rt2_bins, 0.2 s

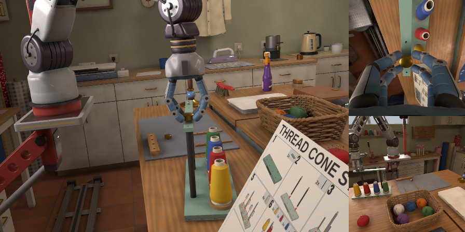R 615 -386 246, 0 -1 -100, 99 -16 0, 19, tips 19 -17 146, 18 18 147, -18 18 147, -18 -17 147. Base. Camera 500 -1141 458, 10 96 -27, 99 -13 -8

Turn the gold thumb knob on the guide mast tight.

0 128 128 128 128 129 217 216 128 128 128 128 128 128 128 128 128 128 128 128 128 128 128
